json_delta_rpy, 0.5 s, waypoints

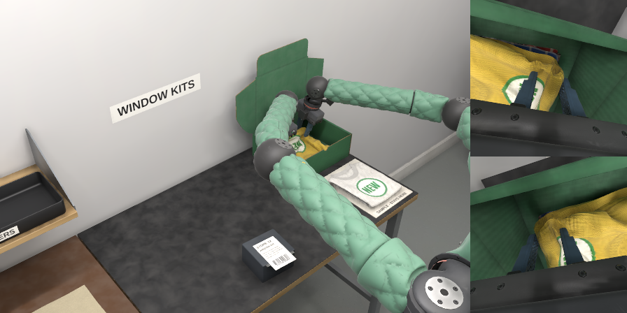R 996 -305 68, 20 9 -97, -98 0 -20, 36. L 994 -179 67, 20 -9 -98, 98 2 20, 36. Base. Camera -202 983 1223, 63 -50 -59, -63 -78 -2

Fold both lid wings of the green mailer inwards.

{"right": {"position": {"x": 5.2, "y": -0.6, "z": 12.2}, "rotation": {"roll": 0.0, "pitch": -4.2, "yaw": -0.6}}, "left": {"position": {"x": 5.4, "y": -0.3, "z": 11.7}, "rotation": {"roll": 0.0, "pitch": -4.3, "yaw": 0.7}}}
